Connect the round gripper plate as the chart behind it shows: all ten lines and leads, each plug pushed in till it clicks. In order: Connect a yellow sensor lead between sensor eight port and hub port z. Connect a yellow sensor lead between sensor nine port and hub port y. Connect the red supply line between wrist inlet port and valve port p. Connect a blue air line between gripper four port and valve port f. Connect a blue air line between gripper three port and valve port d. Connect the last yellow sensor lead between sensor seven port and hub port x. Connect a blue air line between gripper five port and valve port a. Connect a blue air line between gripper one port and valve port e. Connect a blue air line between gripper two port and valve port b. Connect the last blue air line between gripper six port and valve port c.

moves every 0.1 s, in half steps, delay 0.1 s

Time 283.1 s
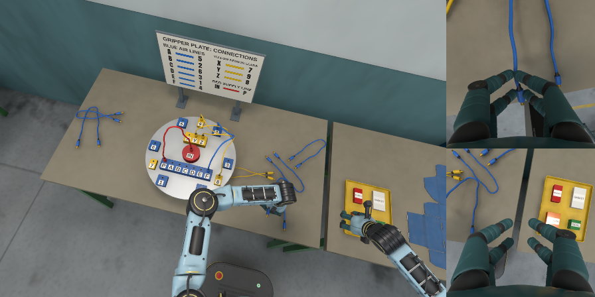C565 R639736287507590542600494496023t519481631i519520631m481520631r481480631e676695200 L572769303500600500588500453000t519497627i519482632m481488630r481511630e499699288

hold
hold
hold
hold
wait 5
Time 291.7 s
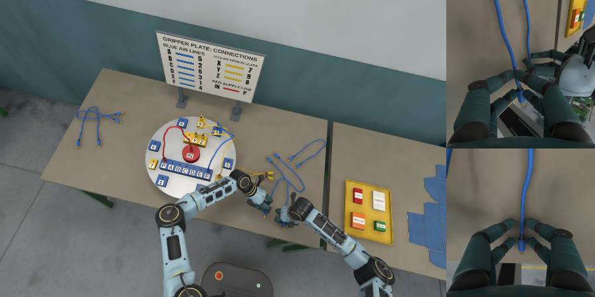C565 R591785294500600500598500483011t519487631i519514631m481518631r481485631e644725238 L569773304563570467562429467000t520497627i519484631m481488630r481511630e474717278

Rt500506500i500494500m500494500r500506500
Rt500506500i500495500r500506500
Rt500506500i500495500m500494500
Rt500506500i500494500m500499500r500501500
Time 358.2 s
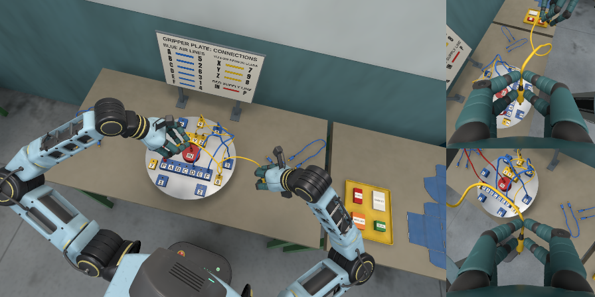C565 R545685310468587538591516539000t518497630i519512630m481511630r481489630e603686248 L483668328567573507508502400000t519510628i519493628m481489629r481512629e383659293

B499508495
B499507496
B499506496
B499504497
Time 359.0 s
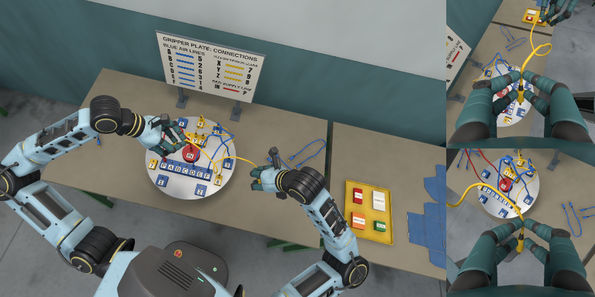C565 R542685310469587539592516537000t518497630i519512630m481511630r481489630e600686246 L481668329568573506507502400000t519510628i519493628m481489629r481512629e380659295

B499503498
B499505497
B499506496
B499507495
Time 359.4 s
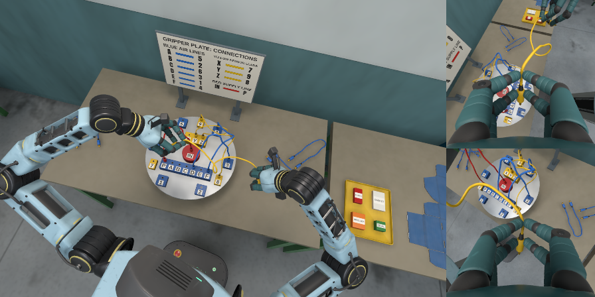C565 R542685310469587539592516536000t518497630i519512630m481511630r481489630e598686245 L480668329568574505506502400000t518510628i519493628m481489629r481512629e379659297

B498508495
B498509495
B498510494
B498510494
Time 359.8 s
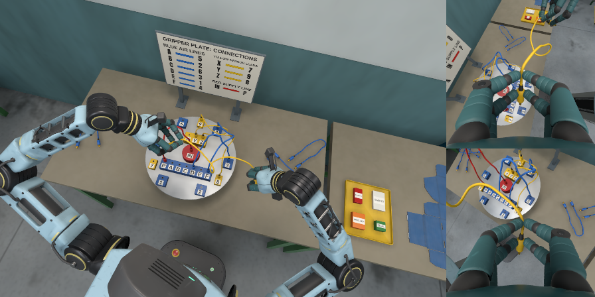C565 R539685309470587540592516535000t518497630i519512630m481511630r481489630e595686244 L478668329568574504504502400000t518510628i519493628m481489629r481512629e376659299

B498510494
B498509494
B498509494
B498509494
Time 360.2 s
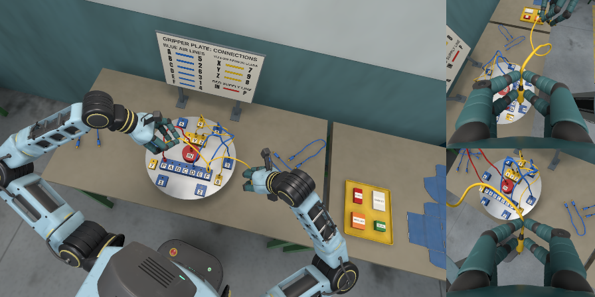C565 R536685309471587540593516533000t518497630i519512630m481511630r481489630e591686243 L475668330568573503502502400001t518510628i519493628m481489629r481512629e374659301

B498508495
B499506496
B499505497
B499504498
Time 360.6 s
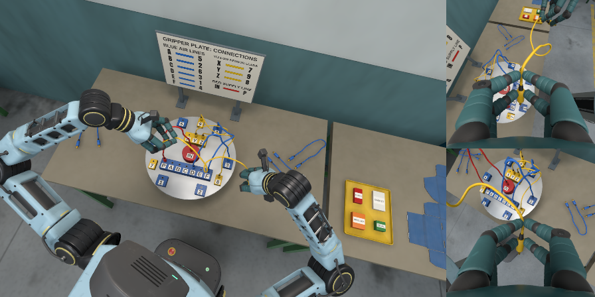C565 R534685309471587541593516532000t518497630i519512630m481511630r481489630e588686242 L474668331568573502501502400000t518510628i519493628m481489629r481512629e372659303

B499502498
hold
B500501499
B500503499
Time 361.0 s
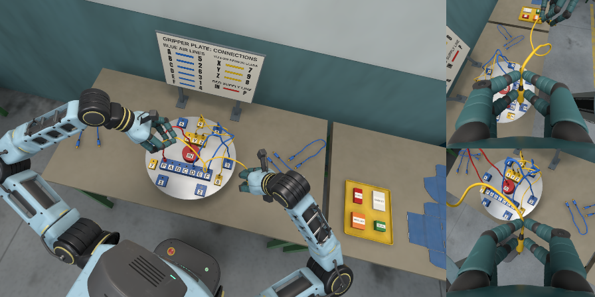C565 R534685308471587541594516531000t518497630i519512630m481511630r481489630e588686241 L474668331568573502501502400000t518510628i519493628m481489629r481512629e372659304

B499504498
B499505497
B499507496
B499508495
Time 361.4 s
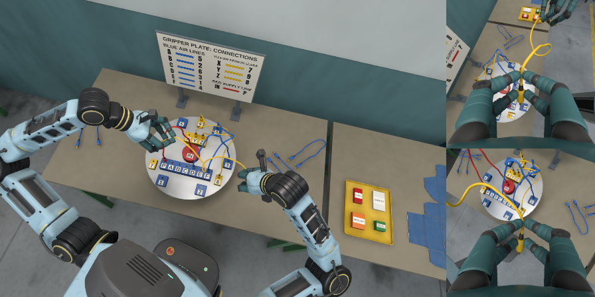C565 R533685308472587541594516530000t518497630i519512630m481511630r481489630e586686241 L472668331568574501500502400000t518509628i519493628m481489629r481512629e370659305

B498508494
B498509494
B498510494
B498510494
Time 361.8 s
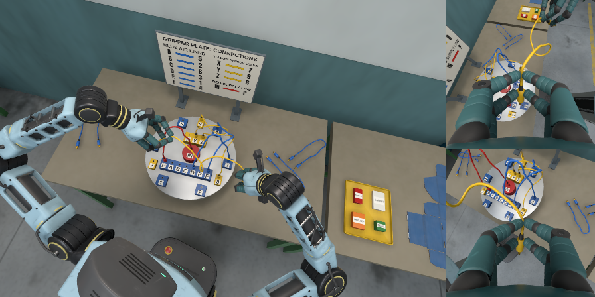C565 R531685308473587542594516529000t518497630i519512630m481511630r481489630e582686239 L471668332568574500498502400000t518509628i519493628m481489629r481512629e368659308

B498510494
B498510494
B498509494
B498508495
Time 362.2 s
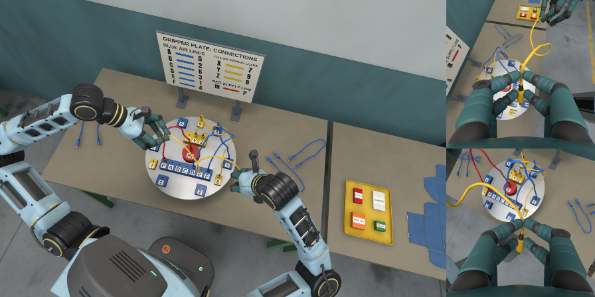C565 R528685308473587542595516527000t518497630i519512630m481511630r481489630e578686238 L468668333568573499496502400000t518509628i519493628m481489629r481512629e365659311

B498507496
B499506496
B499504497
B499503498
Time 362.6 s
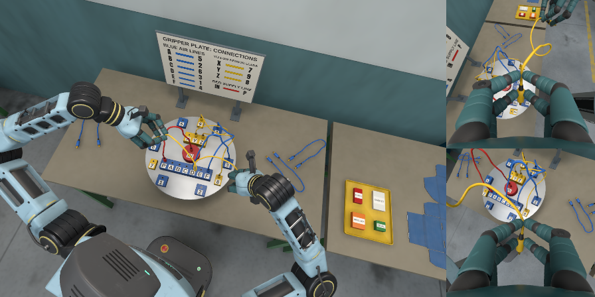C565 R526685308474587542595516526000t518497630i519512630m481511630r481489630e576686237 L467668333568573498495502400000t518509628i519493628m481489629r481512629e363659312

hold
hold
B500501499
B500503498
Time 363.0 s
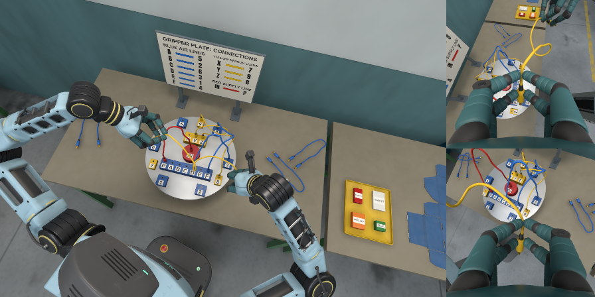C565 R526685307474587542595516526000t518497630i519512630m481511630r481489630e575686237 L467668333568574498495502400000t518509628i519493628m481489629r481512629e363659313

B499505497
B499506496
Lt500484492 B499507496
B498508495
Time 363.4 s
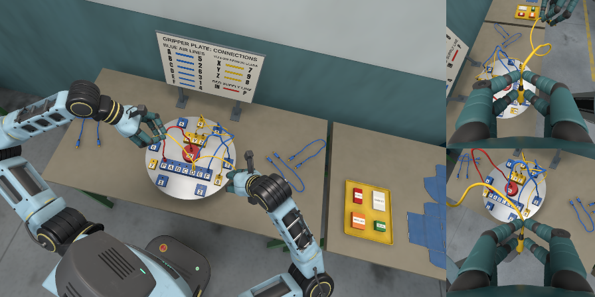C565 R524685307474587543596516525000t518497630i519512630m481511630r481489630e573686237 L465668334568573497493502400000t518509628i519493628m481489629r481512629e362659314

B498509494
B498510494
B498510494
B498510494
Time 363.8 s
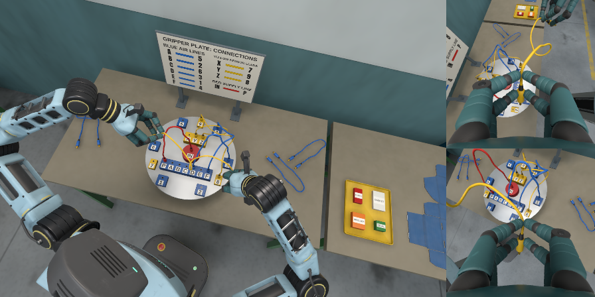C565 R522685307475587543596516523000t518497630i519512630m481511630r481489630e569686236 L463668335568573496492502400000t518509628i519493628m481489629r481512629e359659317

B498510494
B498509494
B498508494
B498508495
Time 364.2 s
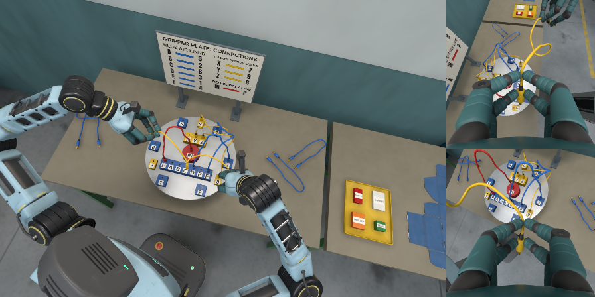C565 R519685307476587544596516521000t518497630i519512630m481511630r481489630e565686235 L461668336568573495490502401000t518509628i519493628m481489629r481512629e357659320

B499507496
B499505497
B499503498
B499502499
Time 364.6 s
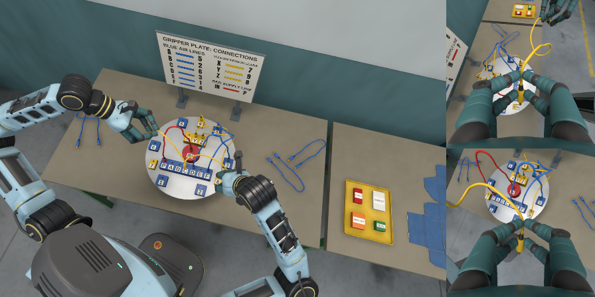C565 R518685307477587544597516520000t518497630i519512630m481511630r481489630e563686234 L460668337568573494489502401000t518509628i519493628m481489629r481512629e356659322

hold
B500501499
B500503498
B499504497
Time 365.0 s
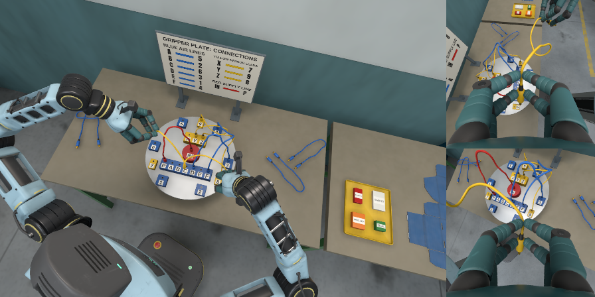C565 R518685307477587544597516520000t518497630i519512630m481511630r481489630e562686234 L460668336567574494488502401000t518509628i519493628m481489629r481512629e355659322

B499505497
B499507496
B498508495
B498509494
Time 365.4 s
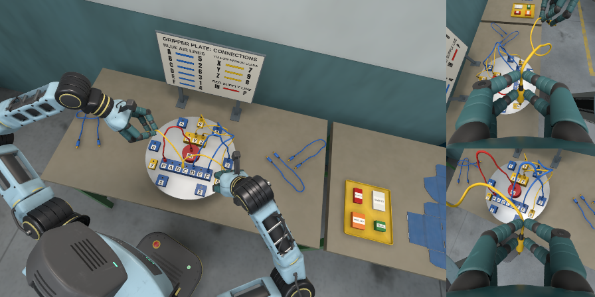C565 R516685307477587544597516518000t518497630i519512630m481511630r481489630e559686233 L459668337567574493487502401000t518509628i519493628m481489629r481512629e354659324

B498509494
B498510494
B498510494
B498510494
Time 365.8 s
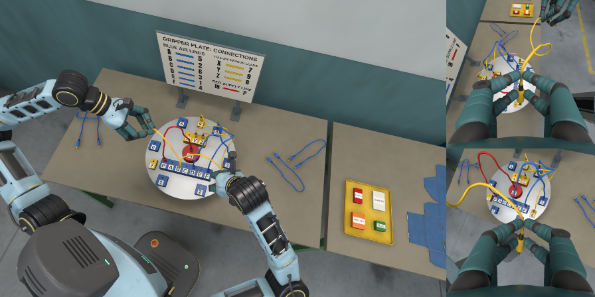C565 R513685307478587545597516517000t518497630i519512630m481511630r481489630e555686233 L456668338567573492485502401000t518509628i519493628m481489629r481512629e351659327

B498509494
B498509494
B499508495
B499507496
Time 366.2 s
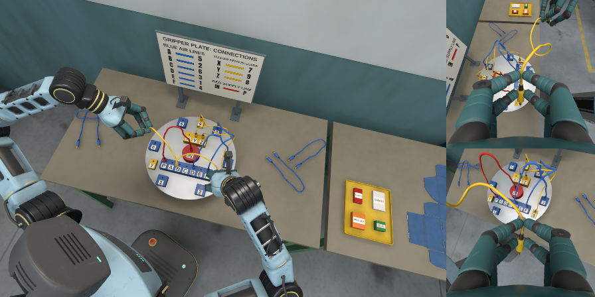C565 R510685307479587545598516515000t518497630i519512630m481511630r481489630e552686232 L454668339567573490484502401000t518509628i519493628m481489629r481512629e349659330

B499506497
B499504497
B499502498
hold
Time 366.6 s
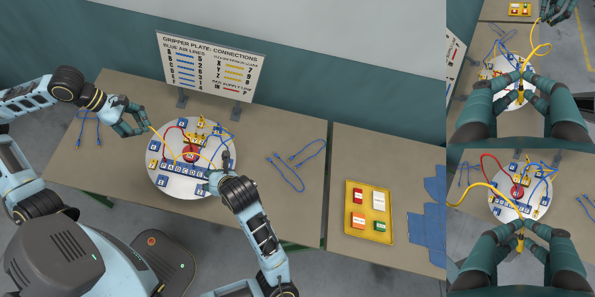C565 R509685307479587545598516514000t518497630i519512630m481511630r481489630e550686232 L453668340567573490483502402000t518509628i519493628m481489629r481512629e348659331

B500501500
hold
B500502499
B499503498
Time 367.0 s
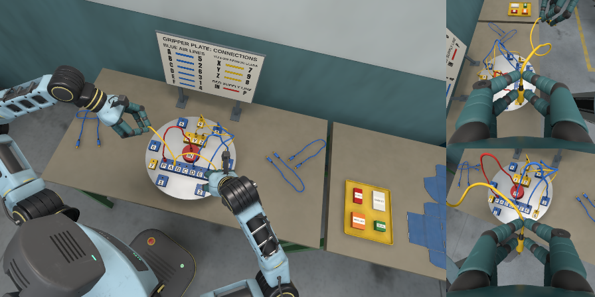C565 R509685307479587545598516514000t518497630i519512630m481511630r481489630e549686232 L454668340567574490483502402000t518509628i519493628m481489629r481512629e348659332

B499504497
B499505497
B499506496
B499506496
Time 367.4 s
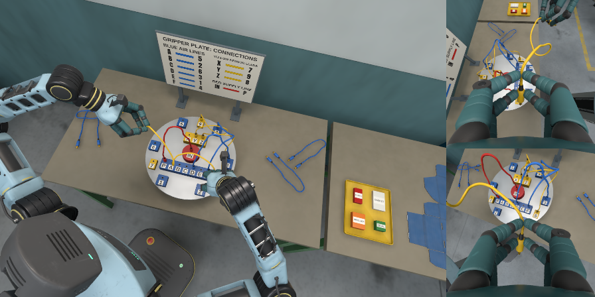C565 R508685307480587545598516513000t518497630i519512630m481511630r481489630e547686231 L452668341567573489482502402000t518509628i519493628m481489629r481512629e347659333

B498507496
B498508495
B498509494
B498509494
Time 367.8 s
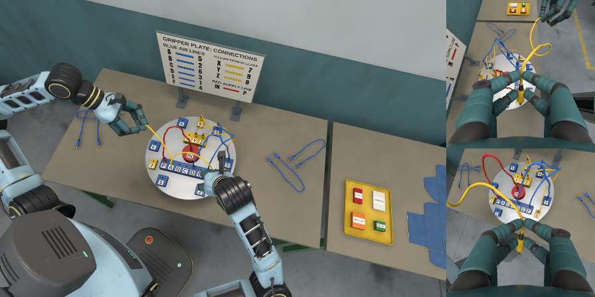C565 R506685307480587546598516512000t518497630i519512630m481511630r481489630e544686231 L451668341567574488480502402000t518509628i519493628m481489629r481512629e345659336

B498510494
B498511493
B498511493
Lr500470482 B498512493
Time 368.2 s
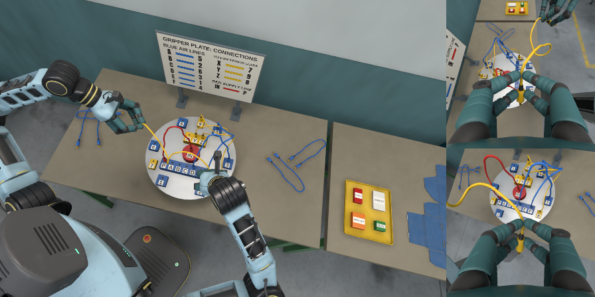C565 R503685308481587546598516510000t518497630i519512630m481511630r481489630e540686230 L449668343566573487478502402000t518509628i519493628m481489629r481512629e343659339

B497513492
B497513491
B497514491
B497515491
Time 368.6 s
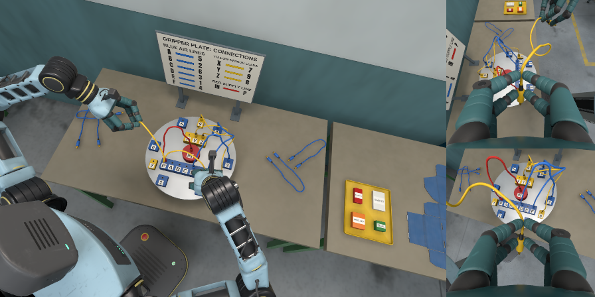C565 R499685308482587547598516507000t518497630i519512630m481511630r481489630e534686229 L446668344566573485476502403000t518509628i519493628m481489629r481512630e340659344

B497515491
B497515491
B497515490
B497516490
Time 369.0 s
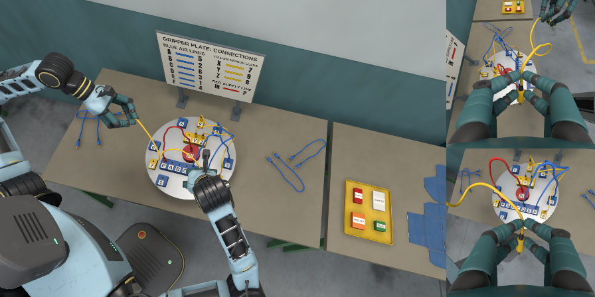C565 R495685308484587547599516504000t518497630i519512630m481511630r481489630e528686229 L443668347566573483473502404000t518509628i519493628m481489629r481512630e337659349

B497516490
B496517489
B496517489
B497517489
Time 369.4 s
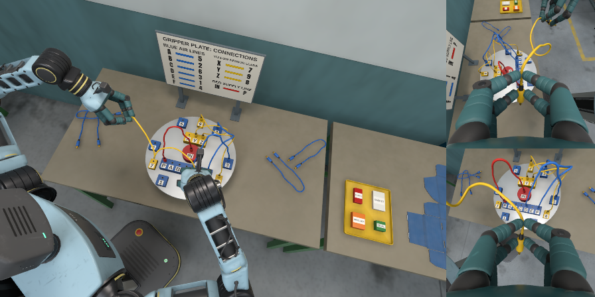C565 R491685309485587548599516501000t518497630i519512630m481511630r481489630e521686229 L440668349565574481470502405000t518509628i519493628m481489629r481512630e334659355

B497517490
B497517490
B496517489
B496517489
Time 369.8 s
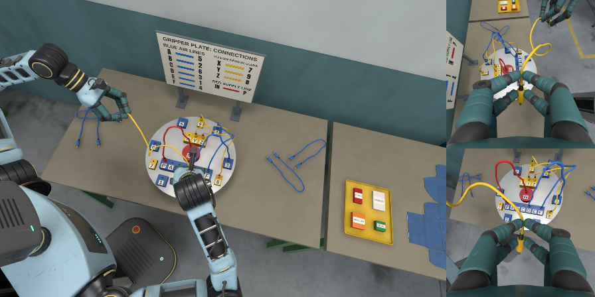C565 R486685310487587548599516498000t518497630i519512630m481511630r481489630e513686229 L437668352564574479467502406000t518509628i519493628m481489629r481512630e331659361

B497517489
B497517489
B496517490
B496516490
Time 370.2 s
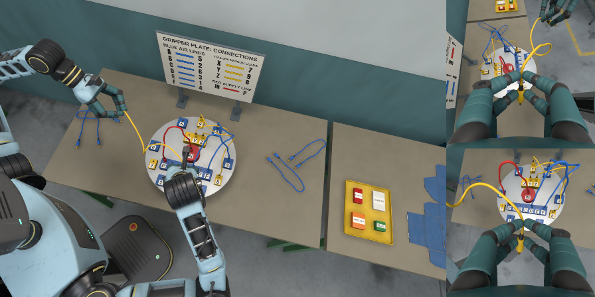C565 R482685311489587548599516494000t518497630i519512630m481511630r481489630e506686229 L434668354564574477464502407000t518509628i519493628m481489629r481512630e328659367

B497516490
B497516490
B497516490
B497515490
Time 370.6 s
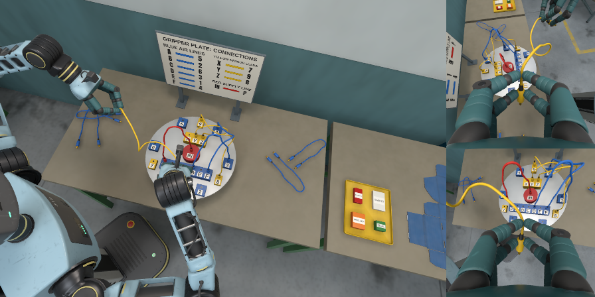C565 R477685312490587549598516491000t518497630i519512630m481511630r481489630e499686229 L431668357563573475461502408000t518509628i519493628m481489629r481512630e326659373

B497515491
B497514491
B497514491
B497513491
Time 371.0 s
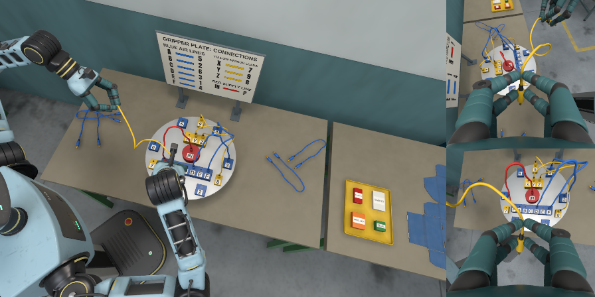C565 R473685313491587549598516489000t518497630i519512630m481511630r481489630e493686230 L428668359562573473458502409000t518509628i519493628m481489629r481512630e324659378

B498513492
B498512493
B498511493
B498511493
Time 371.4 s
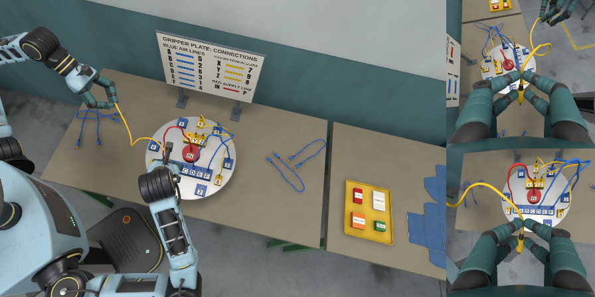C565 R470685314493587549598516486000t518497630i519512630m481511630r481489630e488686230 L426668361562573471456502410000t518509628i519493628m481489629r481512630e323659382

B498510493
B498509494
B498509495
B498508495
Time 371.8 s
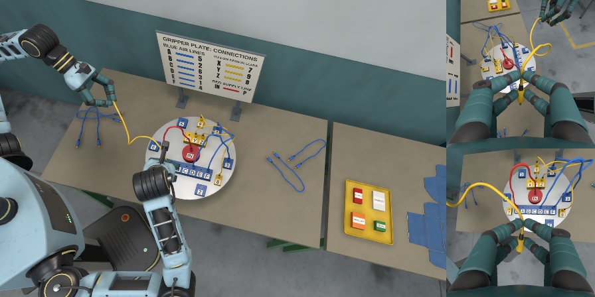C565 R468685315494587549597516484000t518497630i519512630m481511630r481489630e484686231 L425668363561573470454502411000t518509628i519493628m481489629r481512630e321659386

B498507495
B499506496
B499505497
Lm500528483 B499505497
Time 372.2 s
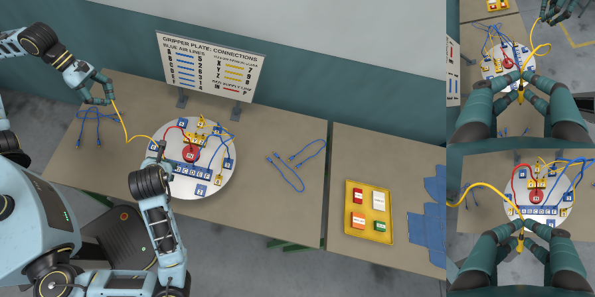C565 R466685315494587549597516483000t518497630i519512630m481511630r481489630e482686231 L423668364561573470453502412000t518509628i519493628m481489629r481512630e321659388

B499504498
B499503498
hold
Lt500484492
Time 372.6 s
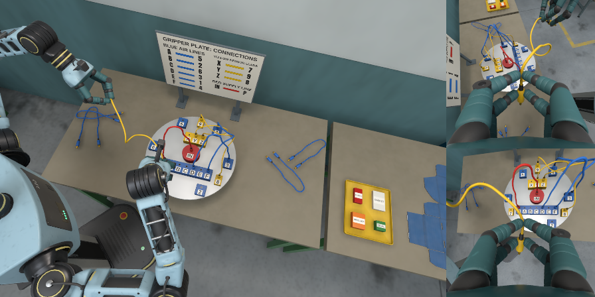C565 R465685316494587549597516483000t518497630i519512630m481511630r481489630e480686231 L423668365560573469453502412000t518509628i519493628m481490629r481512630e320659390

hold
hold
hold
hold
R479508505507488497500 L499516516496492495500
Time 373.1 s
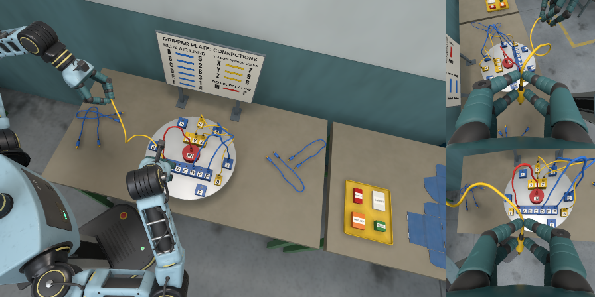C565 R466685316494587549597516483000t518497630i519512630m481511630r481489630e480686231 L423668364560574469453502412000t518509628i519493628m481490629r481512630e320659389

R458518515514476493500 L501534534493486488500
R438530528524462492500 L504558558491478482500
R423540535533454491500 L508572573490472476500
R418550539541452494500 L515584578489468470500
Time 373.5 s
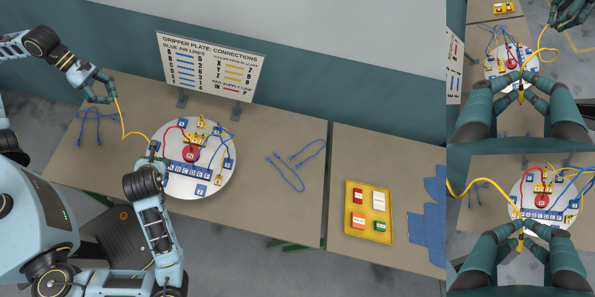C565 R458688319489582556599513499000t518497630i519512630m481511630r481489630e480692230 L424675371568567472461501408000t518509628i519493628m481490629r481512630e314668391

R418558539546452497500 L523592576489468466500
R425566539548458504500 L538598569490470462500i500525484
R434572540549466507500 L548600561491474460500
R450576538548478511500 L558598547492480458500
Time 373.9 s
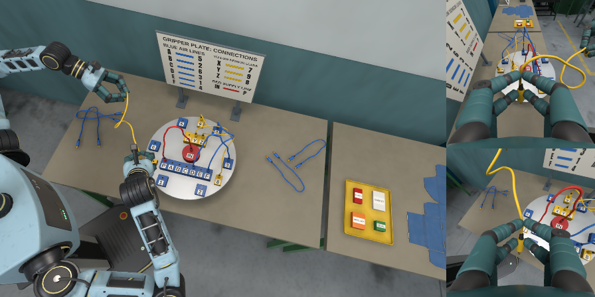C565 R444699327473565571595508529000t518497630i519512630m481511630r481489630e476706226 L430691385585550482479500402000t518509628i519493628m481490629r481511630e308680390

R464574536544488513500 L561590534494486459500
R476566528540496513500 L559576521496492463500
R485556521531502511500 L553562514499494470500
R492548516526506508500 L547552510499496477500
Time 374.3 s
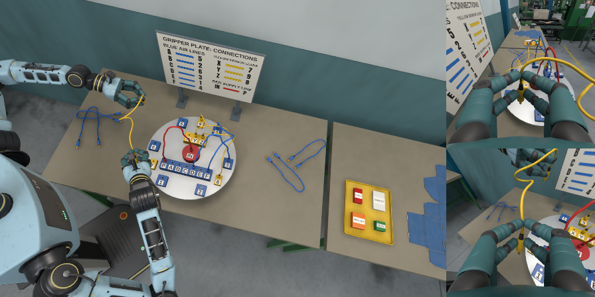C565 R438710334464544582593506538000t518497630i519512630m481511630r481489630e470719219 L441705391595528486485500401000t518509628i519493628m481490629r481511630e313682392

R493540514522506507500 L542546506500498483500
R494538513520506506500 L540540501498500484500
R497536512520506506500 L542538499498502482500
R500540514521508505500 L548540497496504481500
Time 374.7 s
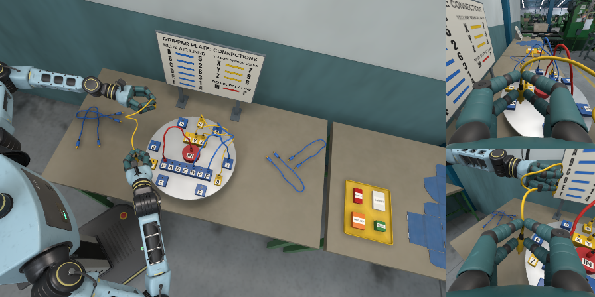C565 R437718337465531589594505535000t518497630i519512630m481511630r481489630e465725216 L449713392597518486486501401000t518509628i519493628m481490629r481511630e320693395

R502546516525510502500 L557546495496508481500e555620487
R508554520529512500500 L573554489494518481500e579632476
R515560520534516496500e471528490 L584564482492528483500e605634463
R524560519533518491500 L592566471491536489500e628614454
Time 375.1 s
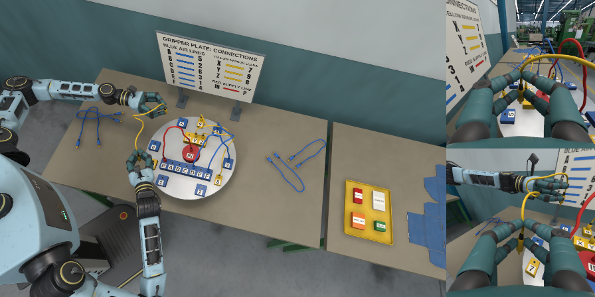C565 R438726341470516594595501530000t518497630i519512630m481511630r481489630e459730213 L460721391597506478477501403000t518509628i519493628m481490629r481511630e333714392

R530554516528520487500e488510499 L591560463493540496500e639584449
R525546512521516487500e478524504 L574550463496536499500e622552455
R519540511514512490500e456544508 L553542468497526501500e595526463
R508544510e433560513 L533544476499514502500
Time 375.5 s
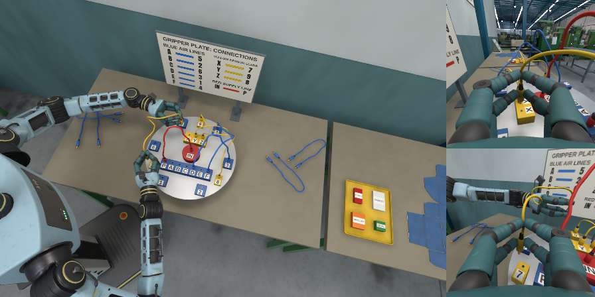C565 R443735344480502598598491520000t518497630i519512630m481511630r481489630e455734214 L474732385590501456456498410000t518509628i519493628m481490629r481511630e354726383

R499548512e427560515 L521548483499506502500
R496546509501502498500e437546515 L511546491
R499536504e456530511 L505536496
R500522500e477516506 L501520498
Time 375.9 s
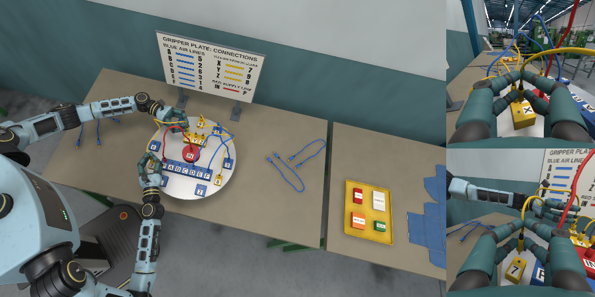C565 R443743346482500598598489518000t518497630i519512630m481511630r481489630e444743216 L478740383588501452452497413000t518509628i519493628m481490629r481511630e360728380

Re491506503
hold
hold
hold
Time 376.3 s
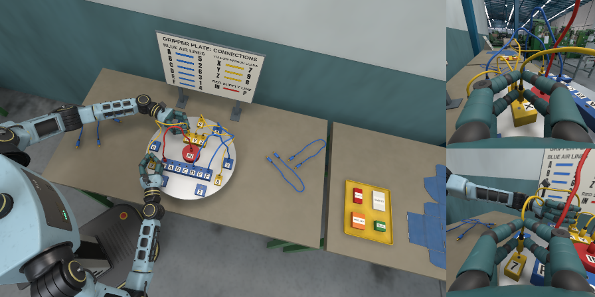C565 R444745346483500599598489517000t518497630i519512630m481511630r481489630e442744216 L478742383588502452452497412000t518508628i519493628m481490629r481511630e360728379

Lr500470482
hold
hold
L500498500t500484492
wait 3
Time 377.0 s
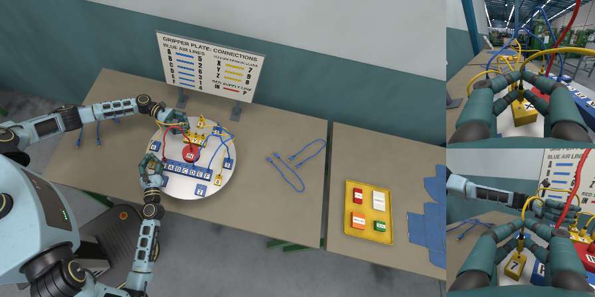C565 R444745346483500599598489517000t518497630i519512630m481511630r481489630e442744216 L479742383588502452452497412000t518508628i519493628m481490629r481511630e361728379

hold
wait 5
Lm500528483
hold
hold
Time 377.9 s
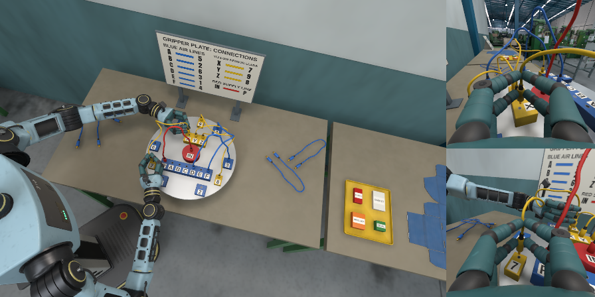C565 R444745346483500599598489517000t518497630i519512630m481511630r481489630e442744216 L479742383588502452452497412000t518508628i519494628m481490629r481511630e361728379

hold
hold
hold
hold
